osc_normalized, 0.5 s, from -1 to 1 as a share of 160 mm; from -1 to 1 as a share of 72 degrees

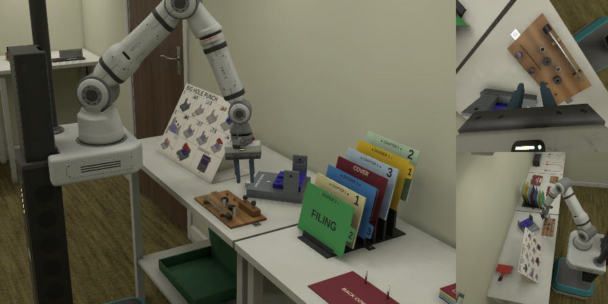R 448 -274 103, 6 -7 -100, -85 52 -8, 33. Base. Camera -389 -1879 850, 41 85 -34, 90 -43 0

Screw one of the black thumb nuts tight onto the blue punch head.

[-0.260, -0.058, -0.130, 0.044, 0.020, -0.266, 0.40, 0.000, 0.000, 0.000]
